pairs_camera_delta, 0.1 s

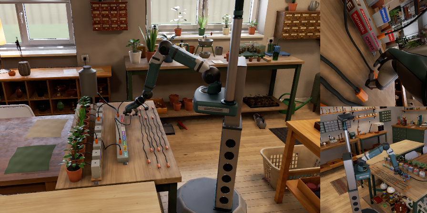R -218 69 2143, -9 70 71, -99 1 -14, 13, tips 17 27 106, 17 67 108, 6 44 74. Base. Camera 909, 1 -92 -39

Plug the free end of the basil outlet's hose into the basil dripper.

position x=+0 y=+7 z=+3 rotation rx=+0.0 ry=-0.2 rz=+0.0 grip=-4 thumb thumb_x=+0 thumb_y=+2 thumb_z=+0 index index_x=+1 index_y=-6 index_z=+0 middle middle_x=+0 middle_y=+0 middle_z=+0 | base forward=+0 left=+0 turn_left=+0.0
